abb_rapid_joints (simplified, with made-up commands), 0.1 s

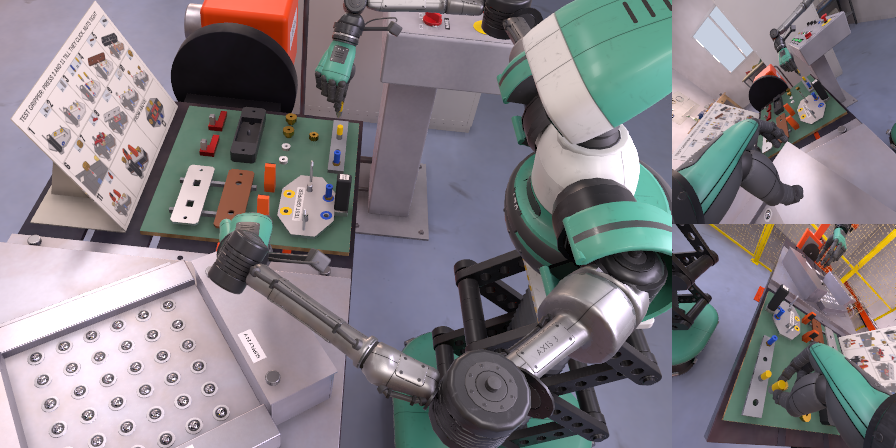R joints 70 90 -63 92 125 -76 -75, 436 -427 99, 0 -1 -100, 31 95 -1, 1, tips 15 34 124, 16 57 126, 7 44 65, -10 41 57, -22 41 52. L joints 100 48 -84 81 130 -68 -60, 560 116 179, 1 -21 -98, -4 98 -21, 67, tips 15 -6 125, 24 -88 126, 6 -88 125, -10 -40 66, -21 -39 59. Torso joints 200. Base. Camera 480 752 951, -4 -68 -73, -100 -2 7
T_ROB_R: MoveAbsJ [69.8,90.0,-62.5,92.3,125.1,-75.7,-75.5], v10, fine, tool0;
T_ROB_R: g_MoveTo 1.4;
T_ROB_R: Set_thumb [14.9,34.0,124.2];
T_ROB_R: Set_index [15.9,56.9,125.6];
T_ROB_R: Set_middle [6.7,43.9,64.8];
T_ROB_R: Set_ring [-9.7,40.5,57.2];
T_ROB_R: Set_little [-21.5,40.6,52.4];
T_ROB_L: MoveAbsJ [99.9,47.5,-83.8,81.3,129.9,-67.6,-60.2], v10, fine, tool0;
T_ROB_L: g_MoveTo 67.2;
T_ROB_L: Set_thumb [15.2,-5.7,124.6];
T_ROB_L: Set_index [23.9,-88.2,125.6];
T_ROB_L: Set_middle [5.9,-87.6,125.3];
T_ROB_L: Set_ring [-9.6,-40.3,65.7];
T_ROB_L: Set_little [-21.3,-38.8,59.5];
Set_torso [199.7];
Set_base [0.0,0.0,0.0];

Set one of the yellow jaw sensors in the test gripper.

T_ROB_R: MoveAbsJ [74.0,85.2,-63.8,95.7,121.2,-74.2,-67.0], v300, fine, tool0;
T_ROB_R: g_MoveTo 0.0;
T_ROB_R: Set_thumb [17.1,47.9,119.0];
T_ROB_R: Set_index [18.1,42.6,120.2];
T_ROB_R: Set_middle [6.7,44.4,62.8];
T_ROB_R: Set_ring [-9.8,41.2,56.4];
T_ROB_R: Set_little [-21.3,41.1,51.2];
T_ROB_L: MoveAbsJ [99.8,47.4,-83.8,81.2,129.9,-67.6,-60.3], v10, fine, tool0;
T_ROB_L: g_MoveTo 67.6;
T_ROB_L: Set_thumb [15.3,-5.8,124.6];
T_ROB_L: Set_index [23.8,-88.4,125.6];
T_ROB_L: Set_middle [5.9,-87.8,125.3];
T_ROB_L: Set_ring [-9.7,-40.4,65.4];
T_ROB_L: Set_little [-20.9,-38.7,58.9];
Set_base [-0.1,0.0,0.0];
